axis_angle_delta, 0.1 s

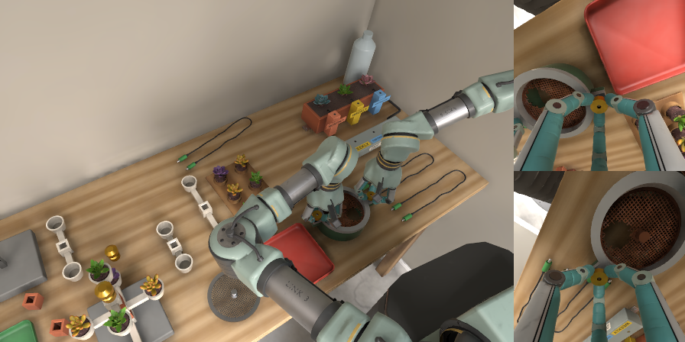R 462 -78 73, 0 0 -100, 97 24 -1, 19, tips 0 -17 146, 14 9 146, -17 9 146. L 468 89 74, 0 0 -100, -25 97 0, 20, tips 0 18 147, 16 -8 146, -16 -9 146. Base. Camera 94 461 918, 54 -27 -80, -41 -91 3

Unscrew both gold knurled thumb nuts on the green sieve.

right position: 0.1 -0.1 0.2; rotation: 0.06 -0.03 -1.00 6.9; gripper: 1.9; thumb: 0.0 -0.2 0.0; index: 0.2 0.1 0.0; middle: -0.2 0.1 0.0
left position: 0.0 0.0 0.2; rotation: 0.00 0.01 -1.00 6.9; gripper: 2.1; thumb: 0.0 0.2 0.0; index: 0.2 -0.1 0.0; middle: -0.2 0.0 0.0
base: 0.0 0.0 0.0
